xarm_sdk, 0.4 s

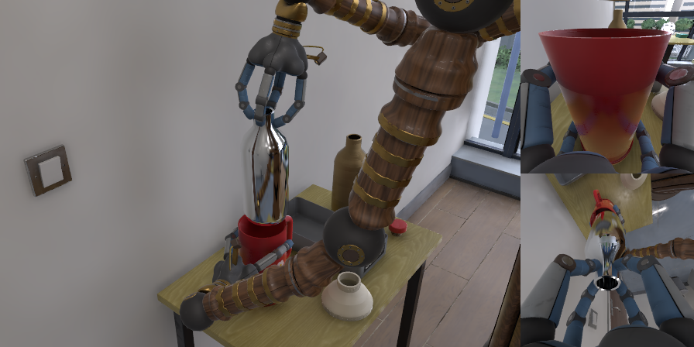R 525 297 525, -1 28 -96, -71 67 20, 41, tips 0 -30 178, 30 0 179, 0 31 178, -31 0 178. L 535 300 111, 51 -84 -18, -54 -48 69, 165, tips 0 93 180, 90 -5 180, 6 -91 180, -88 6 180. Base. Camera -392 788 981, 77 -40 -50, -47 -88 -1
right.set_servo_cartesian([525.4, 296.8, 525.5, 168.2, 11.0, -135.8])
right.set_gripper_position(179)
right.move_thumb(0.0, -29.9, 178.3)
right.move_index(30.2, -0.2, 178.6)
right.move_middle(0.2, 30.9, 178.0)
right.move_ring(-31.0, -0.4, 178.3)
left.set_servo_cartesian([535.3, 300.1, 111.3, 104.8, -44.2, 20.9])
left.set_gripper_position(718)
left.move_thumb(0.0, 93.4, 179.5)
left.move_index(90.2, -5.2, 179.5)
left.move_middle(6.1, -91.4, 179.5)
left.move_ring(-88.0, 5.6, 179.7)
base.move(0.0, 0.0, 0.0)

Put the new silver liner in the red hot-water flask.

right.set_servo_cartesian([534.9, 298.1, 526.1, 168.3, 11.5, -136.2])
right.set_gripper_position(114)
right.move_thumb(0.0, 1.4, 159.1)
right.move_index(-13.1, -0.3, 148.5)
right.move_middle(-0.6, -11.1, 150.1)
right.move_ring(12.7, -0.3, 148.6)
left.set_servo_cartesian([534.6, 300.9, 110.6, 104.1, -44.2, 21.5])
left.set_gripper_position(654)
left.move_thumb(4.0, 60.3, 180.6)
left.move_index(38.2, 26.7, 171.5)
left.move_middle(-26.9, -38.6, 172.5)
left.move_ring(-39.1, -27.5, 171.7)
